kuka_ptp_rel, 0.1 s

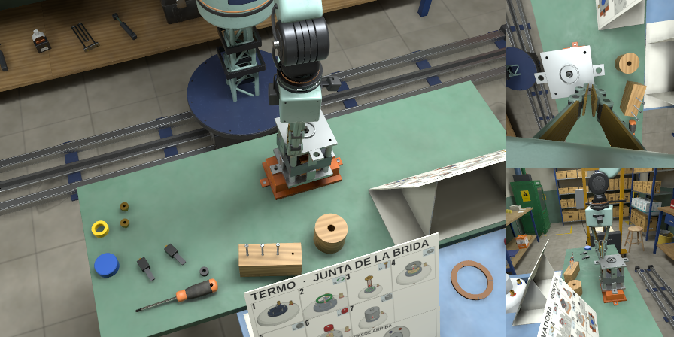R joints 6 44 95 -1 42 99, 851 -94 220, -1 -1 -100, 96 -27 0, 7. Torso joints 235. Base. Camera 1534 -377 1286, -52 14 -85, 30 95 -3

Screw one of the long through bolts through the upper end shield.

PTP_REL {A1 -0.03, A2 -0.02, A3 0.14, A4 -0.06, A5 -0.25, A6 9.01}
GRIP(0.0)
